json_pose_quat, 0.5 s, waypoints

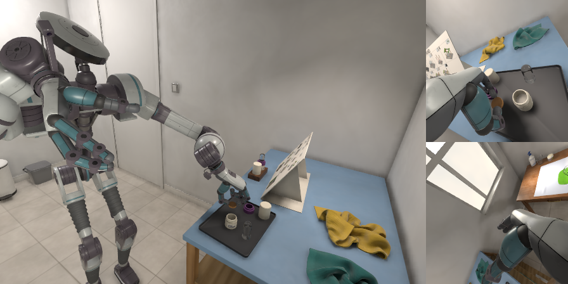R 724 -156 496, 63 70 -34, 55 -71 -43, 119, tips 21 -14 152, 30 130 154, 6 130 155. L 697 306 57, 0 1 -100, -72 -69 -1, 13, tips 24 -34 134, 26 -80 135, 9 -54 84. Camera 1123 -333 640, -61 70 -37, 74 67 5
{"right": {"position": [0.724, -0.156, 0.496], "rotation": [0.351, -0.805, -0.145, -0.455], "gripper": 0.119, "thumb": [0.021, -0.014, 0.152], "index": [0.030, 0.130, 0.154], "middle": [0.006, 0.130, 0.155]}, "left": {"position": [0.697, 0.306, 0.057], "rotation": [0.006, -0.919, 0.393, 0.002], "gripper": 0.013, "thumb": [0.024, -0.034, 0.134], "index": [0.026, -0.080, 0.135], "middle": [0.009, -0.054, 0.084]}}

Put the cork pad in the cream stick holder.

{"right": {"position": [0.725, -0.156, 0.496], "rotation": [0.351, -0.805, -0.146, -0.455]}, "left": {"position": [0.724, 0.265, 0.068], "rotation": [0.003, -0.884, 0.468, -0.001], "gripper": 0.000, "thumb": [0.025, -0.038, 0.131], "index": [0.027, -0.074, 0.133], "middle": [0.009, -0.055, 0.080]}}
